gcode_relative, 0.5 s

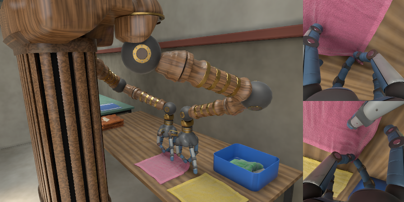R 506 -70 52, 0 0 -100, 89 -46 0, 0, tips 0 -7 176, 115 0 177, 0 13 176, -115 0 177. L 523 124 41, -10 5 -99, -90 42 11, 0, tips 0 12 177, 116 0 177, 0 -8 175, -115 0 177. Base. Camera -314 -770 649, 62 76 -22, 77 -64 -4

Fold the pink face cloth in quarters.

T1 G91 G1 X-24.9 Y3.2 Z31.9 A-0.1 B-0.5 C0.0 S0.0
T2 G91 G1 X-25.2 Y2.2 Z37.5 A-0.2 B-0.6 C0.1 S0.0
